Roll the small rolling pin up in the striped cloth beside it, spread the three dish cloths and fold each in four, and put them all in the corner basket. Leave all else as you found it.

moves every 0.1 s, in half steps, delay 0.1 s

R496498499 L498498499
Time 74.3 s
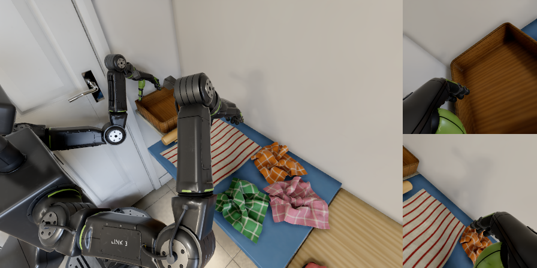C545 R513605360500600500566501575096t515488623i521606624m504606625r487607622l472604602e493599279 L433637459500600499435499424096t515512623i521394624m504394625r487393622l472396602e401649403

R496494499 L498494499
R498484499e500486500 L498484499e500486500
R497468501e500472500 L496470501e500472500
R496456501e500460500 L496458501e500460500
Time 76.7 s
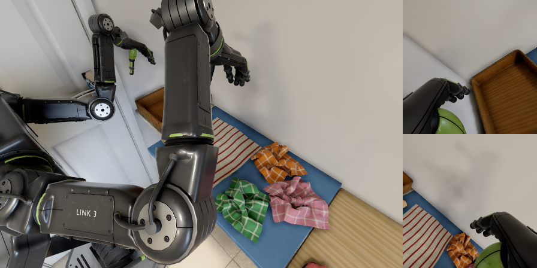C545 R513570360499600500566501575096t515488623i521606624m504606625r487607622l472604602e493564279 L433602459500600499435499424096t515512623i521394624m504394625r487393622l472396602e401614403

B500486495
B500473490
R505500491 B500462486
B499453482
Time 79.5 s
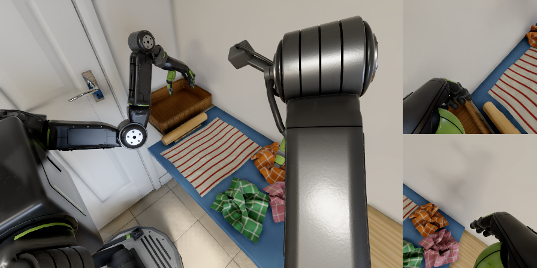C545 R546570313499600500574501567096t515488623i521606624m504606625r487607622l472604602e517563235 L479609420499600500410499455062t515488625i521413626m504410625r488411622l473411609e439617369

Lt500502499i500499499m500502500
Lt500508500m500501500
L497498501m500499500
hold
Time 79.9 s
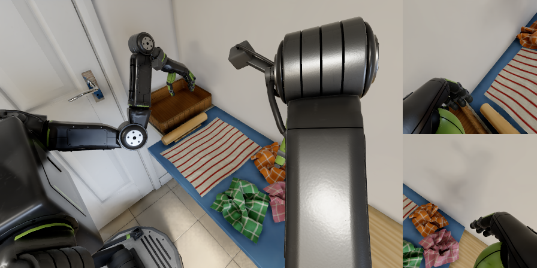C545 R546570313499600500574501567096t515488623i521606624m504606625r487607622l472604602e517563235 L479609420500600500409500459063t515491625i521413625m504412625r488411622l473412609e439617368

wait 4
L496496501
L494496500e506492494
hold
hold
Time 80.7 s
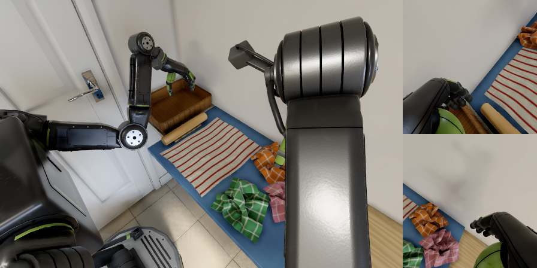C545 R546570313499600500574501567096t515488623i521606624m504606625r487607622l472604602e517564235 L478609420500600500409500459068t515494625i521412625m504412625r488411622l473412609e440616367

hold
hold
L498498499500502500500
L500496500502504501500
L506494502506510500500e496500513
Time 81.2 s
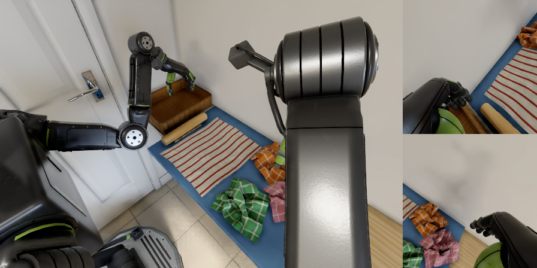C545 R546570313499600500574501567096t515488623i521606624m504606625r487607622l472604602e517563235 L478609420500600500409500459068t515494625i521412625m504412625r488411622l473412609e440616367

L513492504511520499500e491504522
L520492504513528498500e486504531
L524490503515534499500e482504536
L525496500516540501500e476506541
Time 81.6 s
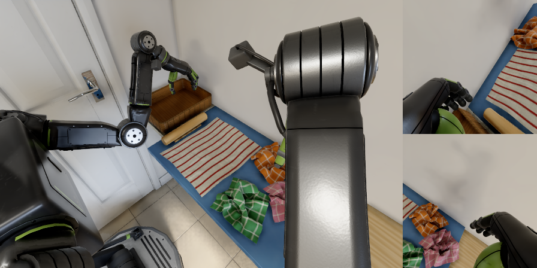C545 R546570313499600500574501567096t515488623i521606624m504606625r487607622l472604602e517564235 L482608421500600507404502472068t515494625i521412625m504412625r488411622l473412609e438617371

L526504498516546503500e473506546
L523512495516550503500e467508550
L519520493513552504500e462508553
L511532491508554507500e460504554
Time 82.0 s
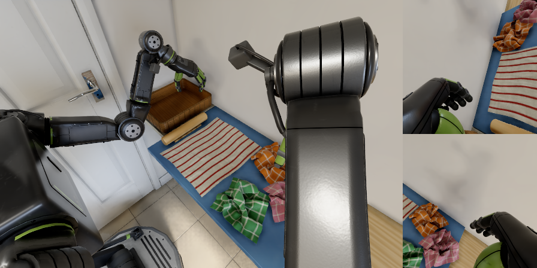C545 R546570313499600500574501567096t515488623i521606624m504606625r487607622l472604602e517564235 L488609421502598519400501505068t515494625i521412625m504412625r488411622l473412609e432618381

L503542490503552509500e456504553
L494548492497550510500e454502551
L485552493493546510500e451500549
L477552495489542509500e451498547
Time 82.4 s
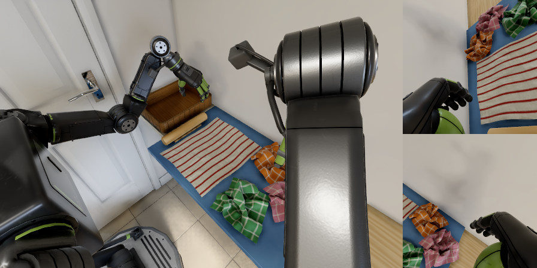C545 R546570313499600500574501567096t515488623i521606624m504606625r487607622l472604602e517564235 L489617419504598521409494542068t515494625i521412625m504412625r488411622l473412609e423619392

L470552497485536508500e453498542
L466548500484530505500e455498536
L466540502484524505500e461496530
L468532502484518505500e467494525
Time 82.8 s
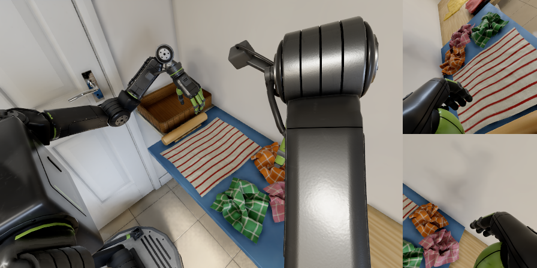C545 R546570313499600500574501567096t515488623i521606624m504606625r487607622l472604602e517564235 L483630418502600510426495567068t515494625i521412625m504412625r488411622l473412609e411618403

L472524504486512504500e473496519
L478516503491508501500e479498512
L485510501494504500500e487500506
Le495498503
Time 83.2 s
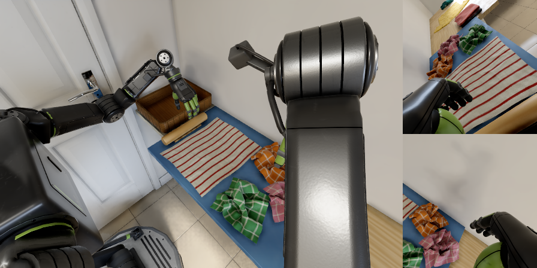C545 R546570313499600500574501567096t515488623i521606624m504606625r487607622l472604602e517564235 L479634419500600502432499573068t515494625i521412625m504412625r488411622l473412609e407618406

L496500499
hold
hold
L498512499
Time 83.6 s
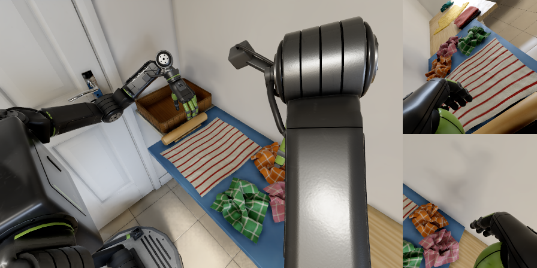C545 R546570313499600500574501567096t515488623i521606624m504606625r487607622l472604602e517563235 L478635419500600500432500574068t515494625i521412625m504412625r488411622l473412609e406618406

L496526499
L496542499
L496550499
L496556499
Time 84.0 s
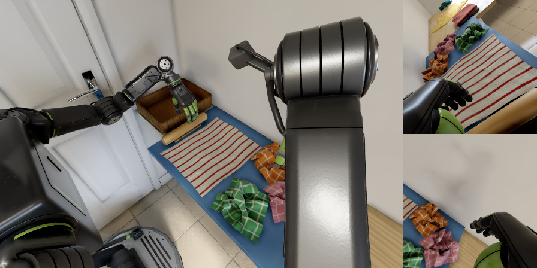C545 R546570313499600500574501567096t515488623i521606624m504606625r487607622l472604602e517564235 L478643418500600500432500574068t515494625i521412625m504412625r488411622l473412609e404622405

L494556498
L495556496
L497554497500502500500
L498542499
